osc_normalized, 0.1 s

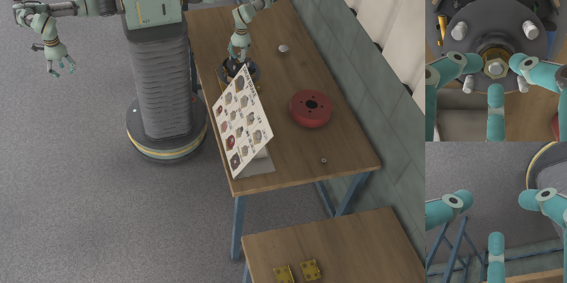R 380 -450 271, 0 0 -100, -64 77 0, 50, tips 0 -33 147, 29 16 147, -29 17 147. L 370 363 162, 0 1 -100, -49 87 1, 30, tips 0 23 147, 20 -12 147, -20 -12 147. Base. Camera 1843 -153 1518, -59 15 -80, 25 97 0

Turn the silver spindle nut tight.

[0.000, 0.000, 0.000, 0.000, 0.000, 0.000, 0.29, 0.000, 0.000, 0.000, 0.000, 0.000, 0.000, 0.000, 0.000, 0.000, 0.002, -0.003, -0.033, 0.001, -0.003, 0.081, 0.58, 0.000, 0.000, 0.000, 0.000, 0.000, 0.000, 0.000, 0.000, 0.000, 0.000, 0.000, 0.000]
